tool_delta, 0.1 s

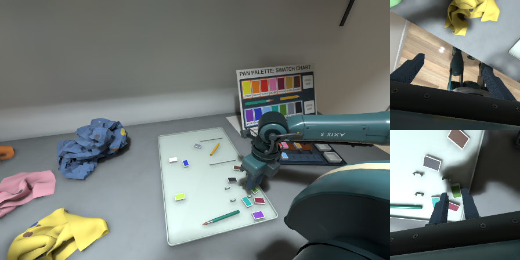R 183 435 323, 0 100 0, 82 0 57, 26. L -309 196 28, 0 100 0, 87 0 50, 110. Base. Head -30 36. Camera 480, 0 59 81, 100 0 0

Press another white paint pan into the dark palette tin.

R503501518500500502500 L500500500
